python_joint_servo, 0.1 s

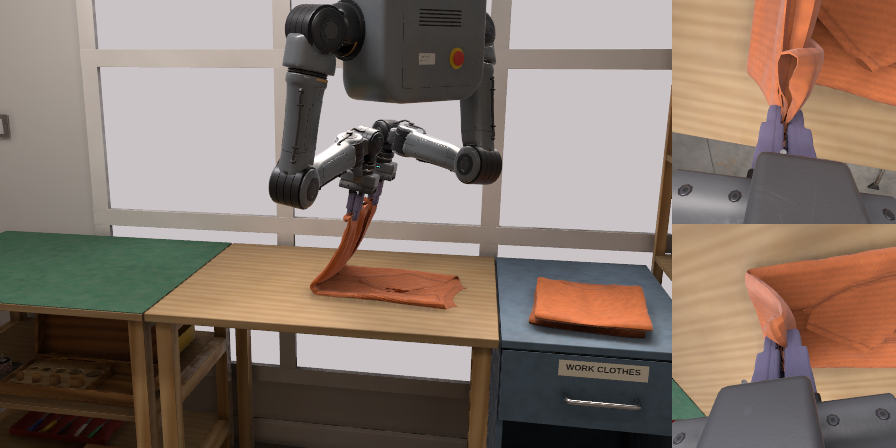R joints -21 -9 1 124 -12 -94 65, 341 -191 1034, 16 10 -98, -84 -52 -19, 8. L joints 3 11 -64 114 -12 -106 18, 237 -25 1032, 16 10 -98, -83 -52 -19, 8. Torso joints 751. Base. Camera -1215 1198 1478, 76 -61 -24, -63 -78 0
right.servo_j([-0.362, -0.148, 0.021, 2.161, -0.207, -1.645, 1.140])
right.gripper.move(0.008)
left.servo_j([0.053, 0.197, -1.121, 1.986, -0.206, -1.858, 0.312])
left.gripper.move(0.008)
torso.move(0.751)
base.move(0.000, 0.000, 0.000)

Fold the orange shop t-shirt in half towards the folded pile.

right.servo_j([-0.365, -0.150, 0.022, 2.163, -0.207, -1.643, 1.138])
right.gripper.move(0.006)
left.servo_j([0.055, 0.197, -1.125, 1.986, -0.207, -1.860, 0.316])
left.gripper.move(0.006)
base.move(-0.040, -0.025, 0.000)
